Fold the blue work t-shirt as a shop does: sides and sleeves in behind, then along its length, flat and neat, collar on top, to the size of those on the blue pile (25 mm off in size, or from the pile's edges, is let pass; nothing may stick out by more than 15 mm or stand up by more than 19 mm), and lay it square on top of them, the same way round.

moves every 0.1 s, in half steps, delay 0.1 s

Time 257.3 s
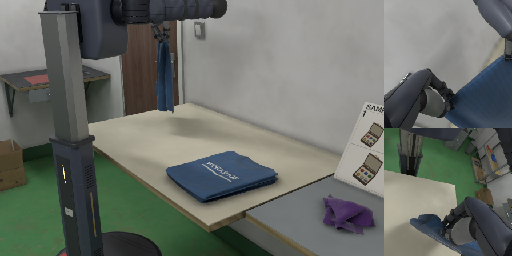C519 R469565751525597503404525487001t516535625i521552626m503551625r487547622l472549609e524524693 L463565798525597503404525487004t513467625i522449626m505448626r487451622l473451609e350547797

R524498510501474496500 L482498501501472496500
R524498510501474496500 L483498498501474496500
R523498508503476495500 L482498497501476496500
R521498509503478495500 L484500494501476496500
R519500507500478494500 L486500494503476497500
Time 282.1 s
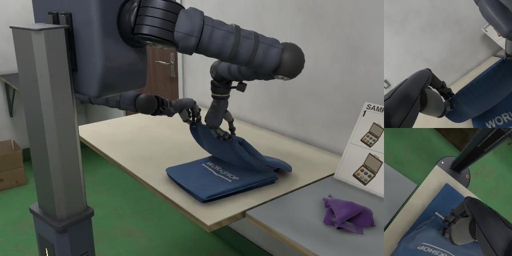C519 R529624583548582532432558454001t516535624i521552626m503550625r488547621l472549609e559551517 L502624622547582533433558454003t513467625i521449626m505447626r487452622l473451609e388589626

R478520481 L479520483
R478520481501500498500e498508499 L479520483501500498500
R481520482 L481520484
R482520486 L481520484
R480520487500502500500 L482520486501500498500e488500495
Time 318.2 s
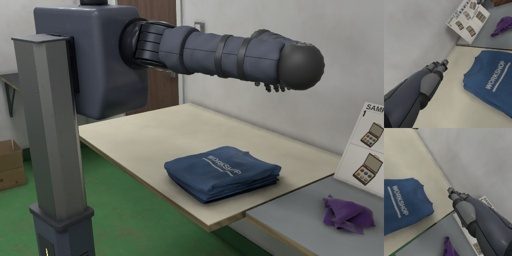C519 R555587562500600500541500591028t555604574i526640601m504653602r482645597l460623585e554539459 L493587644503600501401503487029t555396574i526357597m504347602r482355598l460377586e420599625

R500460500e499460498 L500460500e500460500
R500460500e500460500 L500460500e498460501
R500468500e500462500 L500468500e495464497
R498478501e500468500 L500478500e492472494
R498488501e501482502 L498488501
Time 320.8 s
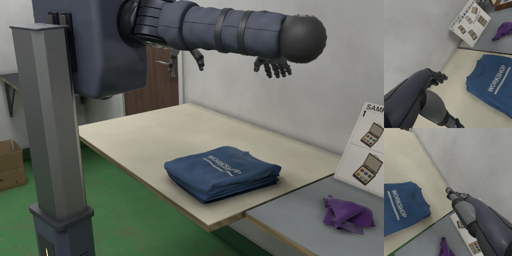C519 R555577562500600500541500591035t571590583i525633608m504648608r483642600l461622586e554528459 L493577644503600501401503487096t515512623i521394624m504393625r488393621l472397603e419588624

Rt446411534m500470513r504470518l509487513
Ri499489505m500478507l508487511
Rt462470502m500487503r501486505l505492506
Rt485486497l503495503
Rt492494498r500497501
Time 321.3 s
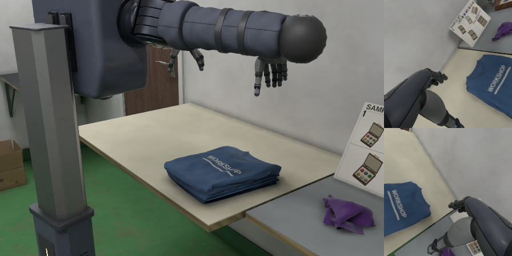C519 R555577562500600500541500591096t521493625i521606624m504608625r487608621l471606601e554528459 L493577643503600501401503487096t515512623i521394624m504393625r488393621l472397603e419588624

Rm500499500
hold
hold
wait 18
L503500495499502498500
L506502490501508496500
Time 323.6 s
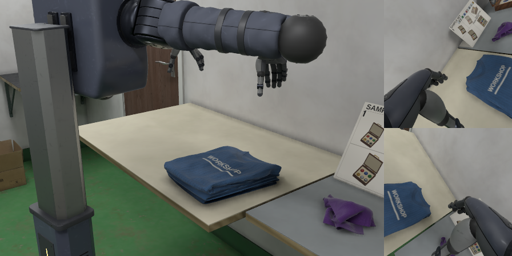C519 R555577562500600500541500591096t515488623i521606624m504606626r487607622l472604602e554528459 L494577643503600501401503487096t515512623i521394624m504393625r488393621l472397603e419589624

L510504485502514493500e489504499
L516506477503520489500e484504500
L521506469502524485500e482508497
L523506463501528481500e479510493
L525506454500532477500e473510493
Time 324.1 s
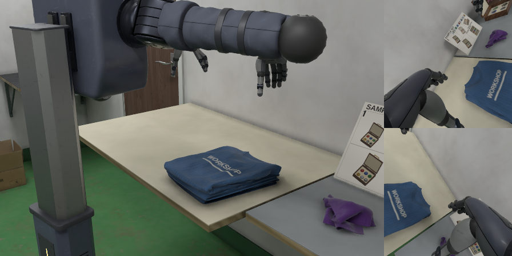C519 R555577562500600500541500591096t515488623i521606624m504606626r487607622l472604602e554528459 L498578637514599501401514505096t515512623i521394624m504393625r488393621l472397603e415590623

L526506443499534473500e469510492
L526504435498536469500e466512491
L522498428494536464500e464512489
L518494422491532461500e459514488
L514488422486528458500e457512487
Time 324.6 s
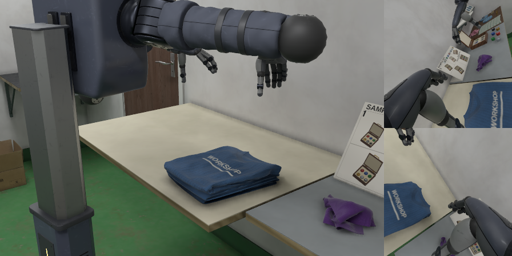C519 R555577562500600500541500591096t515488623i521606624m504606626r487607622l472604602e554528459 L506579619540591490416541535096t515512623i521394624m504393625r488393621l472397603e406593620

L510482423482526457500e455512485
L503478429480518456500e453508486
L499476436473510455500e450508485
L496476449470502458500e450506483
L493478467466492466500e448504483
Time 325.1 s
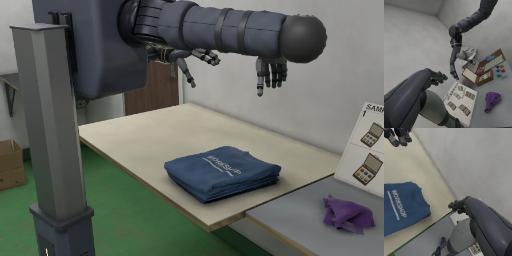C519 R555577562500600500541500591096t515488623i521606624m504606626r487607622l472604602e554528459 L509572598570563466447577536096t515512623i521394624m504393625r488393621l472397603e393596617

L493486483463482473500e448502483
L499496502463472479500e452500484
L505504519467466486500e464498491
L515512531472462495500e479496499
L519524538476460504500e491496505
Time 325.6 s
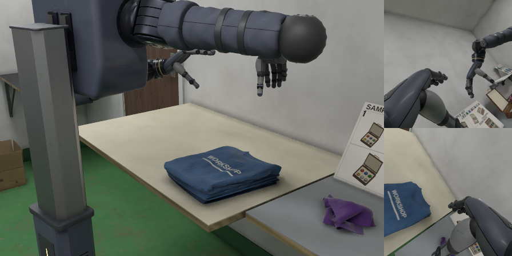C519 R554577562500600500541500591096t515488623i521606624m504606626r487607622l472604602e554528459 L509569598588536470461592498096t515512623i521394624m504393625r488393621l472397603e382595614

L518540543480460512500e495496505
L511556541482460519500e496494507
L502578539485460529500e494494510
L492588533489462534500e494494508
L483596528490466540500e494494510
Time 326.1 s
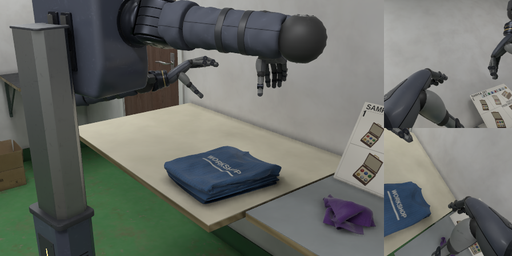C519 R555577562500600500541500591096t515488623i521606624m504606626r487607622l472604602e554528459 L512585610587549496453581466096t515512623i521394624m504393625r488393621l472397603e380594616

L472600520491472544500e494494510
L464602512494478547500e496494507
L457596503496482547500e498494507
L452590499498484546500e498494507
L449582495499488544500e498496507
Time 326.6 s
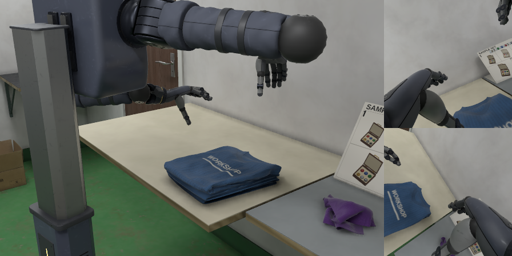C519 R555577562500600500541500591096t515488623i521606624m504606626r487607622l472604602e554528459 L502614614558581510434554449096t515512623i521394624m504393625r488393621l472397603e379592617

L448572493499492542500e498496507
L450562491498494538500e499498504
L456550491498496532500e499498504
L461540492499498527500e501498502
L469528494499498521500e501498502
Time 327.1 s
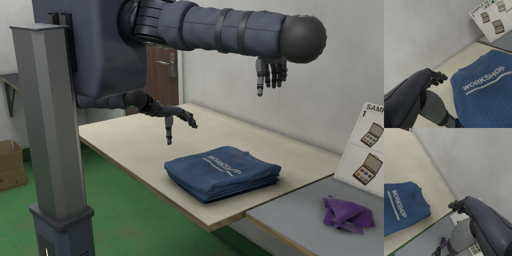C519 R555577562500600500541500591096t515488623i521606624m504606626r487607622l472604602e554528459 L487632612526596512422528443096t515512623i521394624m504393625r488393621l472397603e378592618

L478518494500498515500e501498502
L489510497500500508500
hold
hold
hold
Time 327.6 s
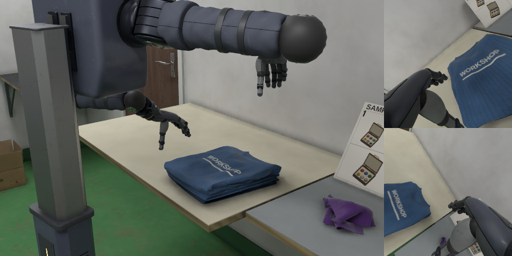C519 R555577562500600500541500591096t515488623i521606624m504606626r487607622l472604602e554528459 L483636611517598512420521443096t515512623i521394624m504393625r488393621l472397603e378591619

hold
hold
L498498501
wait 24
R498504501t500502501m500499500r500499500l500500501 Lt500497501i500502501m500501500r500501500l500501501
R489522505502506499500t500514501i500491501m500491500r500491500l500494504 L497504497t500486502i500514502m500510500r500510500l500508504
R480542512504510499500t500516501i500488501m500488500r500488500l500491505 L495506495t500484501i500516501m500512500r500512500l500510505
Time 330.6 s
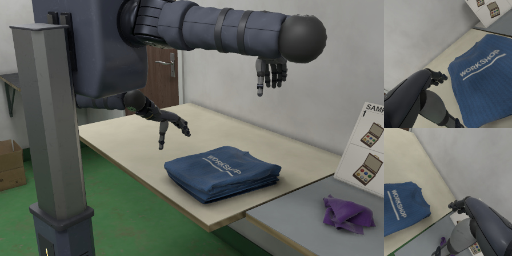C519 R554578562500600500542500591096t515489623i521605624m504606625r487606622l472604602e554529460 L483636611517598512420521443096t515511623i521395624m504394625r488394621l472398603e378591619

R477550513503512497500t500513501i500487501m500489500r500488500 L494508493501500502500m500511500r500512500
R474552511503514497500t500506500i500489500m500489500r500488500l500492504 L494510493t500491499i500509499m500512500r500512500l500509503
R473552507504514499500t500503499i500489500m500488500r500488500l500491503 L496510493498500501500t500488500i500512500m500512500r500512500l500511502
R471552508504512499500i500490500m500488500r500488500l500490502 L496510495498500501500t500493500i500512500m500512500r500512500l500512501
R469554507501512498500t499508499i500490500m500489500r500490500l500489501 L495510495t500494500i500505500m500511500r500510500l500504500
